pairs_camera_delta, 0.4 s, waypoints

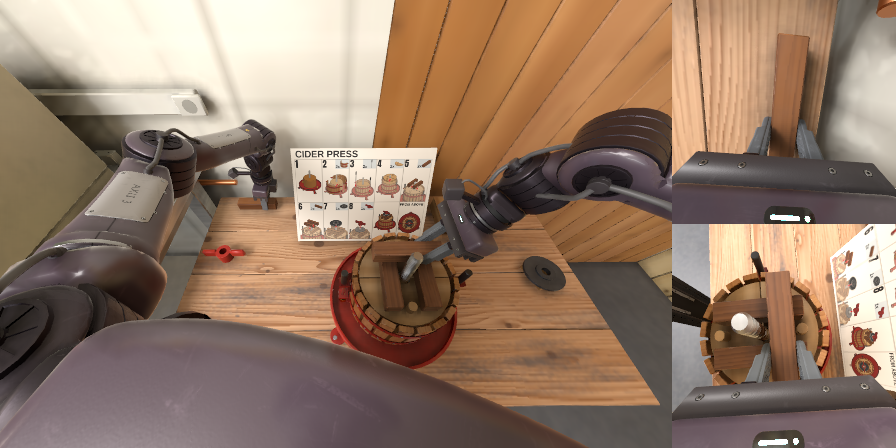R 179 53 457, -46 52 72, 0 -81 59, 31. L -262 -79 841, -14 58 81, 0 -81 58, 31. Base. Camera 1381, 0 -58 -81

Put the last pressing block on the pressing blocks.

R: position x=+0 y=+1 z=+2 rotation rx=-0.2 ry=+0.4 rz=-0.3 grip=+13 | L: position x=+0 y=+0 z=+0 grip=-31 | base forward=+0 left=+0 turn_left=+0.0
